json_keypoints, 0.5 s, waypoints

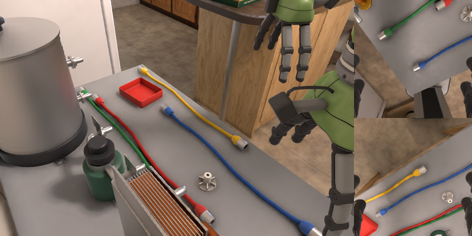R 436 -145 1010, 0 0 -100, 0 100 0, 126, tips 18 -74 147, 18 74 147, -18 74 147, -18 -74 147. L 522 164 1003, 0 0 -100, 0 -100 0, 126, tips 18 74 147, 18 -74 147, -18 -74 147, -18 74 147. Base. Camera 728 346 1275, -10 -76 -65, -99 12 1
{"right": {"points": [436.3, -144.7, 1130.1, 436.2, -217.9, 1010.1, 436.2, -71.8, 1010.0], "thumb": [18.4, -73.8, 146.7], "index": [18.4, 73.6, 146.7], "middle": [-18.4, 73.6, 146.7], "ring": [-18.4, -73.6, 146.7]}, "left": {"points": [521.9, 163.6, 1123.1, 521.7, 90.5, 1003.2, 521.7, 236.6, 1003.1], "thumb": [18.4, 74.0, 146.6], "index": [18.4, -74.1, 146.5], "middle": [-18.4, -74.1, 146.5], "ring": [-18.4, 74.1, 146.5]}, "base": [0.0, 0.0, 0.000]}

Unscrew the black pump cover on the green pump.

{"right": {"points": [436.3, -144.8, 1130.1, 436.4, -217.9, 1010.1, 436.3, -71.8, 1010.0]}, "left": {"points": [521.9, 163.5, 1123.1, 521.8, 90.4, 1003.1, 521.8, 236.5, 1003.1]}, "base": [66.7, -142.8, 0.182]}
